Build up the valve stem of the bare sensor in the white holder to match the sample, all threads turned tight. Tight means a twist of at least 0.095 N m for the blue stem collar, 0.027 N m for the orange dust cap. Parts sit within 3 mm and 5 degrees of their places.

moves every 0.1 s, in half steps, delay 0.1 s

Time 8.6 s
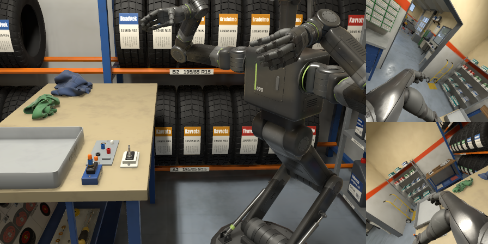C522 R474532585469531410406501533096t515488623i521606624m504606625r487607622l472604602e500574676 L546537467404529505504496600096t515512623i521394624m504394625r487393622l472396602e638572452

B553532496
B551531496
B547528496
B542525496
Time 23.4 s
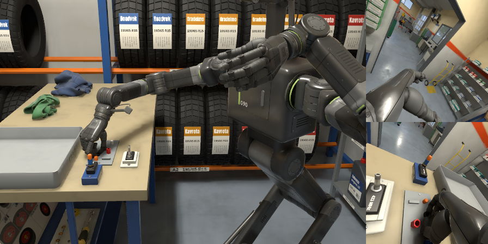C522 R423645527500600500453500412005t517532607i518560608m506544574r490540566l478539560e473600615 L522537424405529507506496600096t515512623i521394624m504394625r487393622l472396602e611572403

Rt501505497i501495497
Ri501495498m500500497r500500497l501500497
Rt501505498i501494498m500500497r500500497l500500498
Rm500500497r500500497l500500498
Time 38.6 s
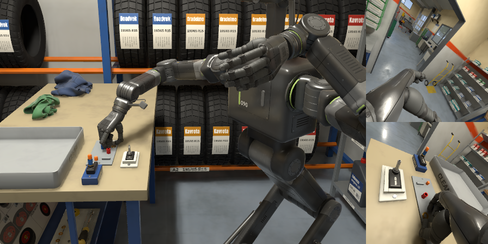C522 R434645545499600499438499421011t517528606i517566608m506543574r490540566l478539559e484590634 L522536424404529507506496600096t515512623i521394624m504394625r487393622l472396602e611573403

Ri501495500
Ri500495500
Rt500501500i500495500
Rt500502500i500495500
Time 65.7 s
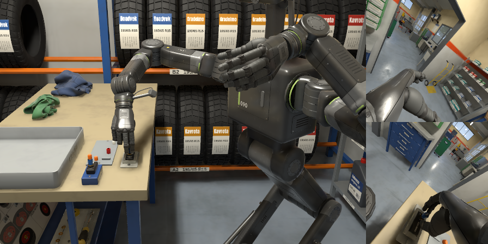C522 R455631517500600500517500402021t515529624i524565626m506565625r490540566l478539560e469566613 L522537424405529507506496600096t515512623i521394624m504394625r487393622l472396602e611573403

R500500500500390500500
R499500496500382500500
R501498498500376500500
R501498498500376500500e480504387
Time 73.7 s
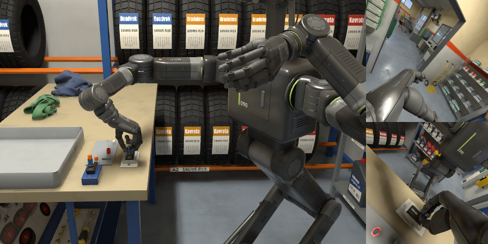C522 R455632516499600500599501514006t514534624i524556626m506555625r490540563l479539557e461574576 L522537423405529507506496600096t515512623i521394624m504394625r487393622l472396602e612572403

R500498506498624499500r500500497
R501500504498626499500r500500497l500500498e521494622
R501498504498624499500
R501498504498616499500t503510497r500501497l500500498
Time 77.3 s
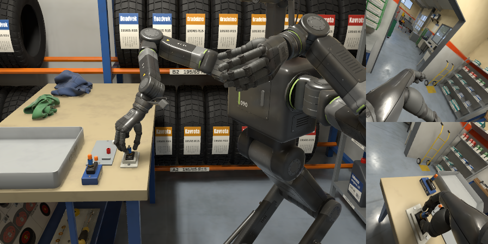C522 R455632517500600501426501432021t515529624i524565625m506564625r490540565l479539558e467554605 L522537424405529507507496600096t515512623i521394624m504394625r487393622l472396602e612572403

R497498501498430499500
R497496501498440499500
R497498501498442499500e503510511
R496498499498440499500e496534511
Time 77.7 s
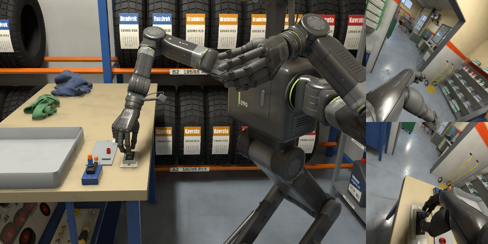C522 R455632517500600501467501406021t515529624i524565625m506564625r490540566l478539560e470553612 L522537424405529507506496600096t515512623i521394624m504394625r487393622l472396602e612572403

R498498499500438500500e491558510
R499498502500434500500e487570507
R499498502500432500500e489570496
R499500502500420500500e482574476
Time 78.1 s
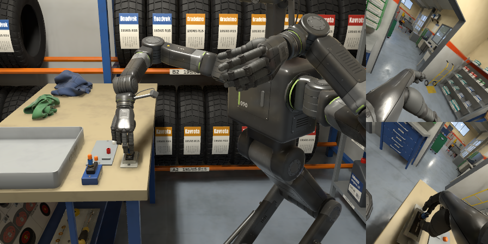C522 R455632517500600501510501401021t515529624i524565625m506564625r490540566l478539560e469563613 L522537424405529507506496600096t515512623i521394624m504394625r487393622l472396602e611573403

R500498500500402500500
R500502500500384500500
R499498496498378499500
R501498496500378500500
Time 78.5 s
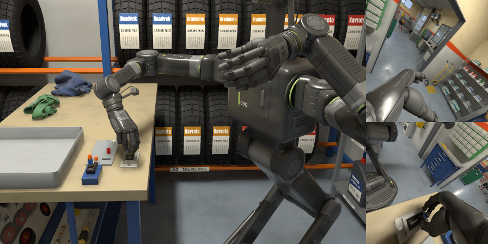C522 R455632517500600500572500431021t515529624i524565625m506564625r490540566l478540560e464575604 L522537424405529507506496600096t515512623i521394624m504394625r487393622l472396602e611572403

R501498498500376500500e483496386
R500498500501376503500t500504500i500495500m500496500
R500496500501376503500e498480393
R502496501503404503500t500504500i500495500
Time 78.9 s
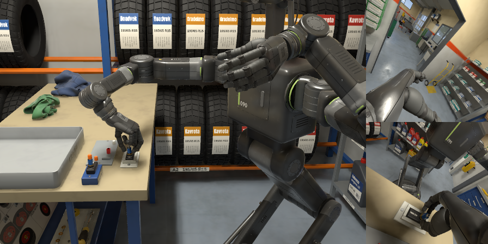C522 R455632517501600499600499509017t515531624i524563625m506562625r490540566l478540560e461576582 L522537423405529507506496600096t515512623i521394624m504394625r487393622l472396602e611573403

R499496502503452503500t500503500i500495500m500496500
Rt500503500i500495500
Rt500504500i500495500m500496500
Rt500499500i500494500m500501500
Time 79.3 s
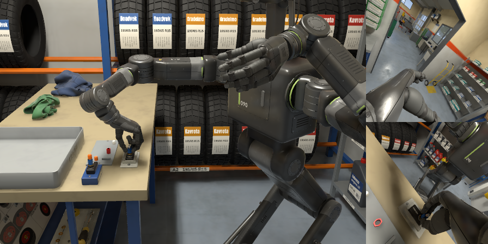C522 R455632516500600500592500540009t515533624i524557626m506558625r490540566l478540560e461574573 L522537423405529507506496600096t515512623i521394624m504394625r487393622l472396602e611572403

Ri499494500
Rt501505499i499498499m500498499r500500499
Rt501511497i499498498m500496499r500500497l501500498
R501500503500530500500t501508498i499500498m500497499
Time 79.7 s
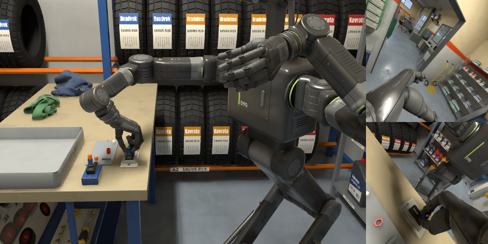C522 R455632516500600500592500540007t515534624i524553626m506558625r490540566l478540559e461574572 L522537423405529507506496600096t515512623i521394624m504394625r487393622l472396602e611572403

R501500503499578502500r500500497l501500497
R501500504497612501500i499497499m500496499r500500497e498504587
R501500504498622499500t501507498r500500497l500500498
R501498504498626499500t501508498i499496499r500500497l500500498
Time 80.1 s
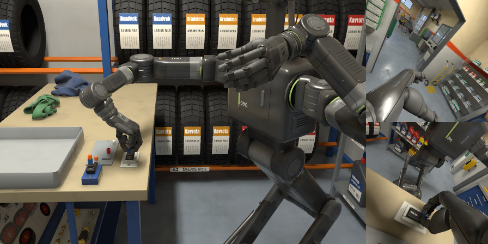C522 R455632516499600500599501486006t515535624i524555625m506559625r490540562l479540556e461575582 L522537423405529507507496600096t515512623i521394624m504394625r487393622l472396602e611572403

R501498503498626499500t501509497i499496498m500495497r500500497l500500498e521494613
R501500503498620499500t501510497i499495498m500494497l500501498
R501498503497612501500r500501498l500501498e530476593
R501498503497602501500l500501498e527468569
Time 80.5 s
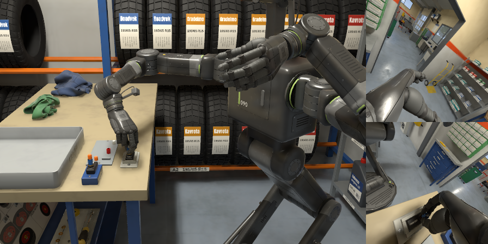C522 R455632517500600501554501416006t515536624i524554625m506559625r490540559l479540554e464574604 L522537424405529507506496600096t515512623i521394624m504394625r487393622l472396602e612572403

R501498503497590501500r500501498l500501498
R501498503498578499500
R501500503498572499500
R501500503500570500500r499502499
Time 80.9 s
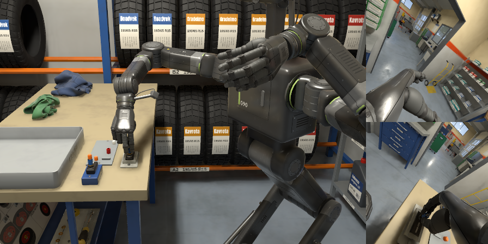C522 R455632517500600500497500400006t514536624i524554625m506559625r490541557l478541551e469568615 L522537424405529507506496600096t515512623i521394624m504394625r487393622l472396602e611572403

R501500503500572500500e503500503
R501500503500572500500
R499500502499576502500
R500500500502584501500
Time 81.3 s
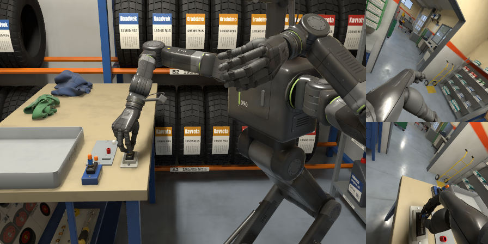C522 R455632517500600500450500414005t515536624i524554625m506559625r490543556l478542551e470568616 L522537424404529507506496600096t515512623i521394624m504394625r487393622l472396602e612572403

R500500500500594500500
R500500500500606500500e469498417
R499500502500618500500
R499500502500624500500e472500374
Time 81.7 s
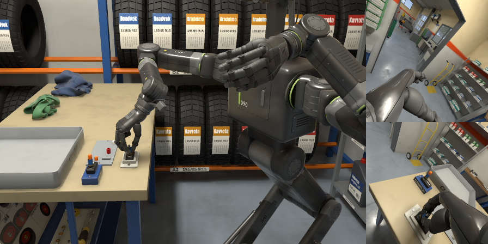C522 R455632516500600500406500465005t515536624i524554625m506559625r490543556l478542551e465569605 L522537424405529507506496600096t515512623i521394624m504394625r487393622l472396602e612572403

R499500502502626501500e480498375
R501500503503624499500e494466379
R501500503503624499500e508434381
R501500504502624501500e520428395
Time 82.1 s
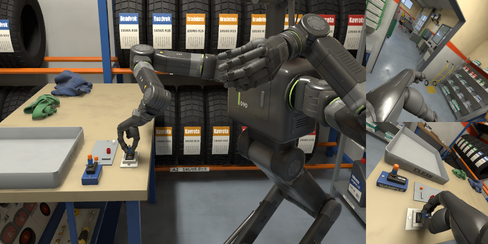C522 R455632516501600500413501549005t515536624i524554625m506559625r490543556l478542551e461566581 L522537423405529507506496600096t515512623i521394624m504394625r487393622l472396602e611573403

R501498504502624501500t502508498i499496499e523440413
R501498503500584500500t501504499i499498499m500497499e518464443
R501498503500528500500t499500500i500501500m500501500
R501498504498464499500t500499500m500501500
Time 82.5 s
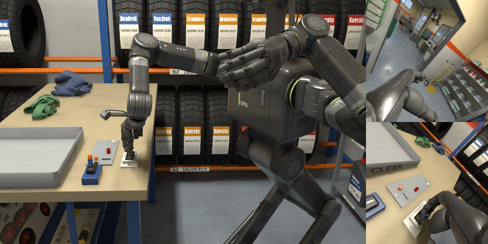C522 R455632516500600500465499593006t515535624i524555625m506559625r490543556l478542551e465554564 L522537423405529507506496600096t515512623i521394624m504394625r487393622l472396602e611572403

R501498504500414500500t500499500i500502500m500502500e501472538
R503498505500384500500t500498500i500502500m500502500
R503498503500376500500t499497499i500504500m500504500
R503498503500376500500t499495499i500507500r500500503l500499502e501480592
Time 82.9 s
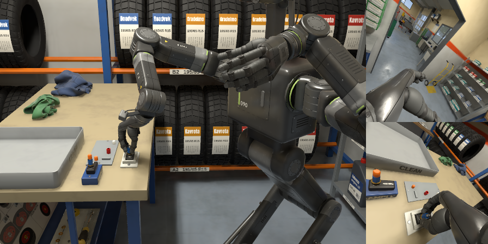C522 R455632516500600500419500558012t515532624i524558625m506561625r490543556l478542551e465550569 L522537423405529507506496600096t515512623i521394624m504394625r487393622l472396602e611572403

R501498503500374500500t500496500i500507500r500499504l501498505e499504617
R501498503500376500500t500498500m500501500r500498507l500499504e501532632
R501498503498378499500r500499504e508552636
R499496502497388501500t500501500r500501503l500500502
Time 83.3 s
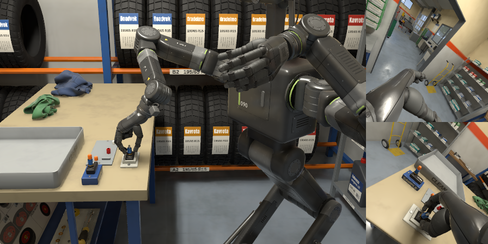C522 R455632517501600501403501476021t515528624i524565625m506564625r490541562l478540556e465551590 L522537423405529507507496600096t515512623i521394624m504394625r487393622l472396602e611573403

R499496504497398501500r500500502
R501498503497406501500r500500502e524504566
R500496500498418499500l500500502
R498496499498430499500r500499501
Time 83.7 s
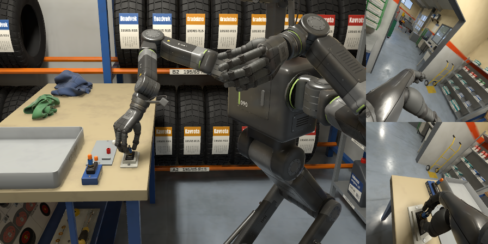C522 R455632517500600501441501420021t515529624i524565625m506564625r490541564l478540557e469556609 L522537424405529507506496600096t515512623i521394624m504394625r487393622l472396602e612572403

R498496499498438499500r500499501l501500501
R497498501497440501500r500499501l501500501e501518511
R497498501497438501500e495548511
R497498501500436500500l500499501e489566507
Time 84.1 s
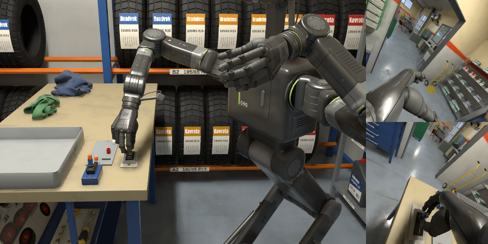C522 R455632517500600501481500402020t515529624i524565625m506564625r490540566l479540559e470556613 L522537424405529507506496600096t515512623i521394624m504394625r487393622l472396602e611573403

R500498500500434500500e490568499
R500498500500428500500e486568485
R500498500500412500500e480568462
R500500500500394500500
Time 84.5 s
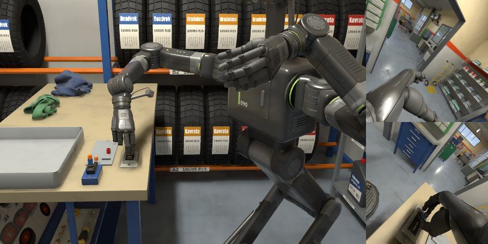C522 R455632517499600501528501404020t515529624i524565625m506564625r490540566l478539560e468569612 L522537424405529507506496600096t515512623i521394624m504394625r487393622l472396602e611572403

R500500500500382500500
R501498498500376500500
R501498498500376500500e477504384
R501498498502376501500t500501500i499497500m500498500e485488385
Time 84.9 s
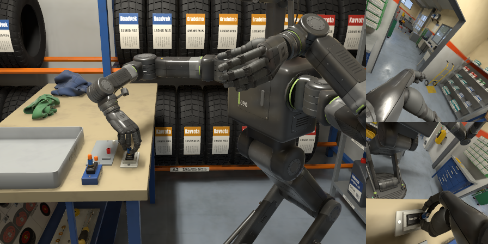C522 R455632517500600499590500456020t515529624i524565625m506564625r490540566l478539560e463577597 L522537424405529507506496600096t515512623i521394624m504394625r487393622l472396602e611572403

R500498500501378503500t500504500i499495500m500496500
R500498500501384503500i500495500m500496500e500484406
R500496500501424503500i500495500m500496500
R499496502503468503500t500503500i500495500m500496500
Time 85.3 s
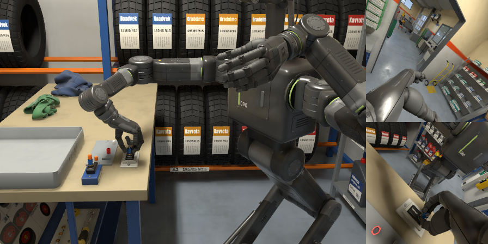C522 R455632516501600499594500534013t515532624i524560625m506560625r490540566l478539560e461576576 L522537423405529507506496600096t515512623i521394624m504394625r487393622l472396602e611573403

Rt500503500i500495500m500496500
Rt500499500i500499499m500495500
Ri500500499m500495500
Rt501502500i500498500m499500500
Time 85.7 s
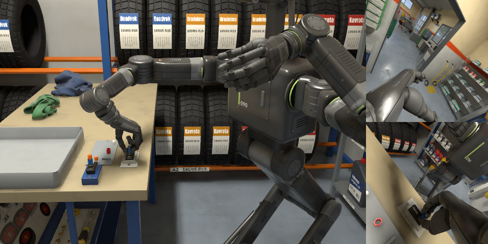C522 R455632516500600500592500540009t514532624i524557625m507556625r490540566l478539560e461575572 L522537423405529507506496600096t515512623i521394624m504394625r487393622l472396602e611573403

Rt501508498i499495499m500500499r500500499l501500499
R501500503500508500500t501509498m500499499r500500497l501500497
R501500504500548500500t501506499
R501500504499594502500t501507499m500498499r500500497l501500497e498506573
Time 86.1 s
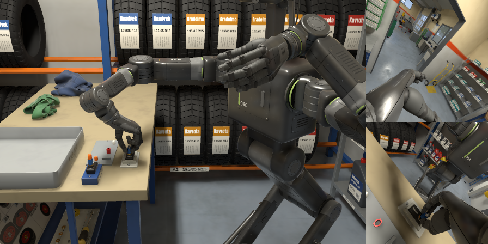C522 R455632516500600500593500536007t514534624i524557626m506556625r490540564l479539558e461575573 L522537423405529507506496600096t515512623i521394624m504394625r487393622l472396602e611573403

R498500506497620501500t502508498i499495498m500497498r500500497l501500497
R500500506498626499500t502509497e510500616
R500500506498626499500t503510497i499494498m499495498r500500497l500500498
R501500504498626499500t503510497i499493498r500501497l500501498
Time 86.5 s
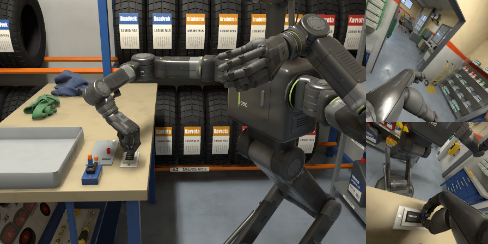C522 R455632516499600501590501457007t513535624i524556625m507556625r490540561l479539555e461576590 L522537423405529507506496600096t515512623i521394624m504394625r487393622l472396602e611573403

R501500504498618499500l500501498e528486599
R501500504498610499500r500501498l500501498e529472582
R503498505498598499500r500501498
R503500505498586499500e521474546
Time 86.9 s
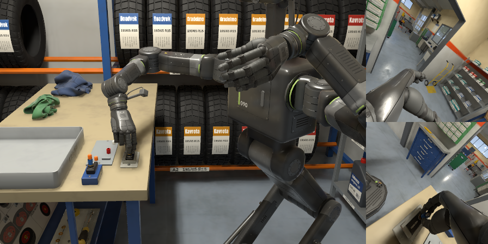C522 R455632516499600501532501405006t513535624i525556626m506556625r490541558l479540552e466573609 L522537424405529507506496600096t515512623i521394624m504394625r487393622l472396602e611573403

R501500503497576501500t504509497r499501499l500501499
R503500503497574501500
R503500503500574500500
R503500503500574500500i497492497r500502499l500501500e500508500
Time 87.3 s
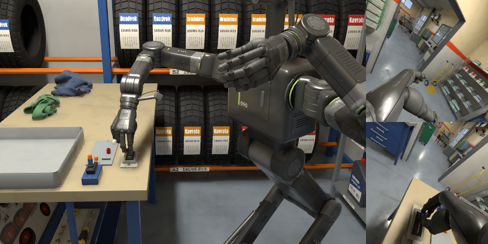C522 R455632517500600500478500402006t514535624i525557626m506556625r490542556l478541551e470568616 L522537424405529507506496600096t515512623i521394624m504394625r487393622l472396602e611573403

R501500503500574500500
R501500503499582502500
R502500501499592502500
R502500501500604500500e471500426
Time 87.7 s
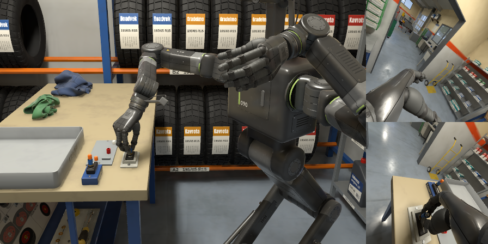C522 R455632517500600500431500428006t515535624i524557626m506555625r490543556l478542551e468570614 L522537424405529507506496600096t515512623i521394624m504394625r487393622l472396602e611572403

R500500500500614500500
R500500500502622501500e468500379
R502500501502624501500
R503500499502624501500e487484374
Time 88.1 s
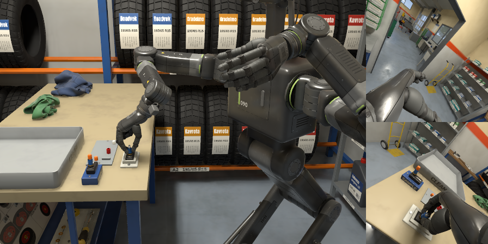C522 R455632517501600499400501499006t515535624i523557626m506555625r490543556l478542551e463570596 L522537424405529507506496600096t515512623i521394624m504394625r487393622l472396602e611573403

R503500499502624501500e500442379
R502500501502626501500e513418383 Le502498501
R499498502502628501500t502509497i499491497m500497498e522424396 Le502498501
R499498502502606501500t501506498i499495498m500498499e520454422
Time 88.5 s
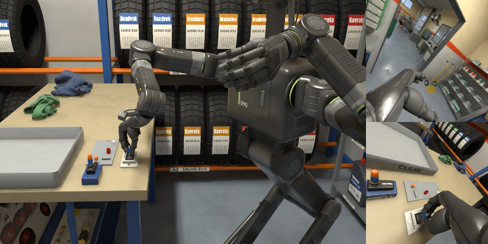C522 R455632516500600499434501576006t515535624i524557626m506554625r490543556l478542551e462561573 L522537423405529507506496600096t515512623i521394624m504394625r487393622l472396602e611572403

R500498500502554501500t500501500i500499500m500499500
R499498502501492498500t501500500i499501500m500501500
R501498504501432498500t501499500i500502500m500502500e500482527
R501496504500394500500t501498500i500502500m500502500
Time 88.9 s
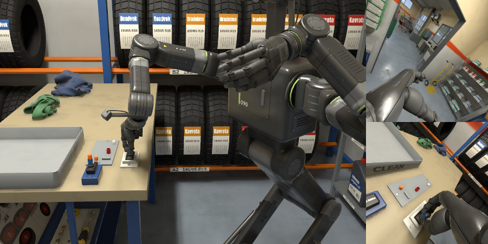C522 R455632516500600500455500589008t514533624i524558626m506556625r490543556l478542551e464555564 L522537423405529507506496600096t515512623i521394624m504394625r487393622l472396602e612572403

R501496503499378502500t500497500i500503500m500503500e501472565
R501496503500380500500t500495500i499507499m500507500r500498502l500499502
R501498504500380500500t500497500i500505499m500508500r500499504l500499503e503486597
R503500505500376500500i500503500m500505501r500498507l501498505e504514623
